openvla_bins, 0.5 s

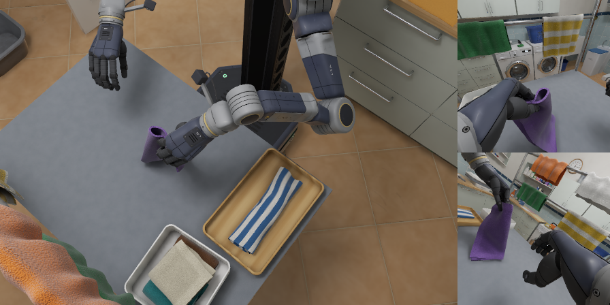R -290 -194 1048, 4 78 62, -16 62 -77, 50, tips 15 15 124, 21 80 125, 4 80 125, -12 80 122, -28 82 109. L -151 -30 959, -49 4 87, 66 -64 40, 1, tips 15 -46 125, 20 -60 128, 4 -64 126, -13 -68 122, -28 -75 109. Base. Camera 1099, 0 -37 -93

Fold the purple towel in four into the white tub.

126 127 131 126 125 121 133 128 128 128 128 128 128 128 128 128 128 128 128 128 128 128 141 134 87 74 151 101 0 128 128 128 128 128 128 128 128 128 128 128 128 128 128 128 128 128 128
